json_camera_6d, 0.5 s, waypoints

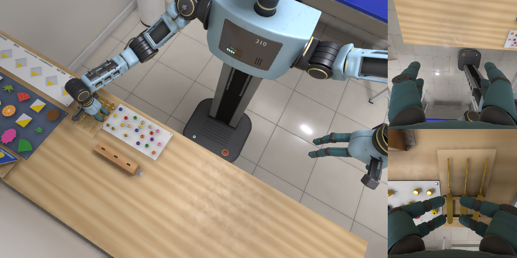R -434 -65 1111, -4 35 93, -86 -49 14, 21, tips 19 -18 109, 19 19 109, -19 19 109, -19 -18 109. L 353 75 587, -6 37 93, -88 -45 12, 112, tips 19 66 131, 19 -66 131, -19 -66 131, -19 66 131. Base. Camera 1078, 6 -37 -93
{"right": {"position": [-0.434, -0.065, 1.111], "rotation": [-0.506, 0.799, -0.325, -0.861, -0.487, 0.144], "gripper": 0.021, "thumb": [0.019, -0.018, 0.109], "index": [0.019, 0.019, 0.109], "middle": [-0.019, 0.019, 0.109], "ring": [-0.019, -0.018, 0.109]}, "left": {"position": [0.353, 0.075, 0.587], "rotation": [-0.464, 0.812, -0.354, -0.884, -0.451, 0.122], "gripper": 0.112, "thumb": [0.019, 0.066, 0.131], "index": [0.019, -0.066, 0.131], "middle": [-0.019, -0.066, 0.131], "ring": [-0.019, 0.066, 0.131]}, "base": [0.000, 0.000, 0.000]}

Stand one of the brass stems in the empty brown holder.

{"right": {"position": [-0.427, -0.049, 1.158], "rotation": [-0.510, 0.803, -0.307, -0.859, -0.491, 0.142], "gripper": 0.021, "thumb": [0.019, -0.018, 0.109], "index": [0.019, 0.019, 0.109], "middle": [-0.019, 0.019, 0.109], "ring": [-0.019, -0.019, 0.109]}, "left": {"position": [0.353, 0.075, 0.587], "rotation": [-0.464, 0.812, -0.354, -0.884, -0.452, 0.121], "gripper": 0.112, "thumb": [0.019, 0.066, 0.131], "index": [0.019, -0.066, 0.131], "middle": [-0.019, -0.066, 0.131], "ring": [-0.019, 0.066, 0.131]}, "base": [0.000, 0.000, 0.000]}
